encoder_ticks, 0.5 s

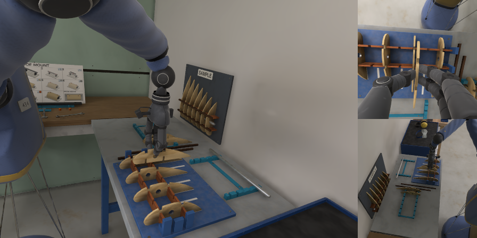R joints 134 47 -123 126 -72 25 65, 608 -253 135, -1 5 -100, -16 99 5, 0, tips 0 -13 176, 15 10 177, -15 10 178. Torso joints 575. Base. Camera 439 -945 497, 32 89 -32, 95 -30 11
3574,2585,649,3482,1234,2330,2793,0,0,-13,176,15,10,177,-15,10,178,575,0,0,2048

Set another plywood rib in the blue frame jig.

3588,2654,610,3494,1202,2305,2723,0,0,8,165,15,-6,171,-15,-8,170,575,0,0,2048
